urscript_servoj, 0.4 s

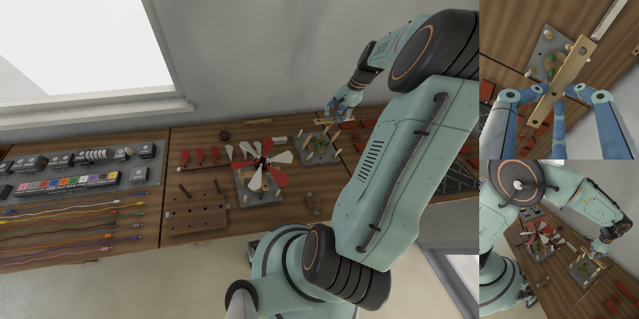R joints 31 36 81 3 60 -33, 496 -294 240, 0 1 -100, 100 1 0, 26, tips 0 -27 147, 17 9 146, -15 9 146. Torso joints 318. Base. Camera 35 200 754, 51 -7 -86, -15 -99 0
servoj([0.5408, 0.6214, 1.4128, 0.0508, 1.0469, -0.5736])
rq_move(208)
set_thumb([0.000, -0.027, 0.147])
set_index([0.017, 0.009, 0.146])
set_middle([-0.015, 0.009, 0.146])
set_torso([0.318])
set_base([0.000, 0.000, 0.0000])

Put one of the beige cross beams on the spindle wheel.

servoj([0.5428, 0.6284, 1.4157, 0.0511, 1.0383, -0.5764])
rq_move(235)
set_thumb([0.000, -0.022, 0.145])
set_index([0.018, 0.006, 0.145])
set_middle([-0.014, 0.004, 0.145])
